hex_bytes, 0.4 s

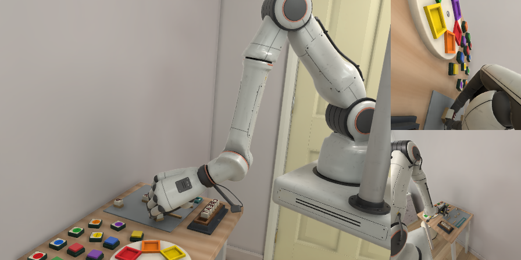R -81 494 916, -39 71 59, -83 0 -56, 4, tips 21 48 177, 22 85 178, 9 61 98, -14 57 87, -30 57 79. Base. Camera 1326, 1 24 97, 100 -6 0

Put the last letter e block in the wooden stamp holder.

7A58007AA800800800FFF8008008008008008008028047D780280F7D27F780C7E2800800800
